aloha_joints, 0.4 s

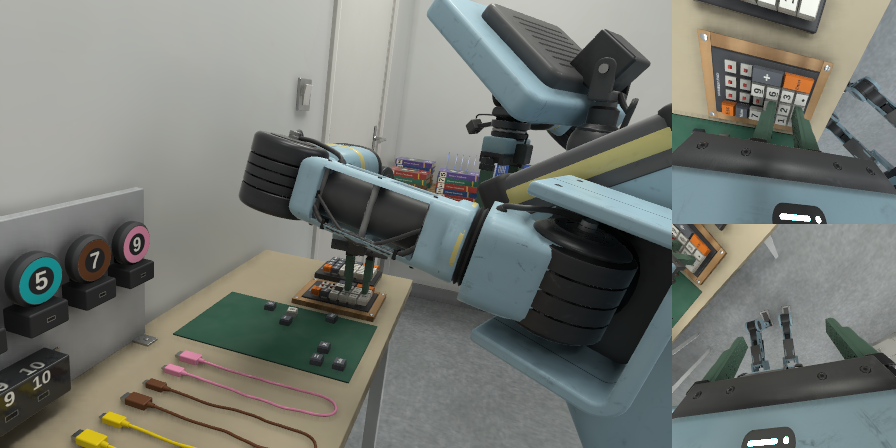R joints 152 43 -81 129 -55 98 -90, 331 -156 233, 0 0 -100, 0 -100 0, 110. L joints 132 20 -101 99 -83 81 14, 490 44 41, 0 0 -100, -91 -42 0, 24. Torso joints 319. Base. Camera -35 717 398, 64 -72 -27, -73 -68 10
[2.306, 0.340, -1.766, 1.734, -1.446, 1.410, 0.236, 0.22, 2.658, 0.752, -1.419, 2.249, -0.958, 1.707, -1.571, 1.00, 0.319, 0.000, 0.000, 0.000]

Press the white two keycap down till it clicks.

[2.308, 0.339, -1.763, 1.728, -1.440, 1.416, 0.232, 0.22, 2.658, 0.752, -1.419, 2.249, -0.958, 1.707, -1.572, 1.00, 0.319, 0.000, 0.000, 0.000]
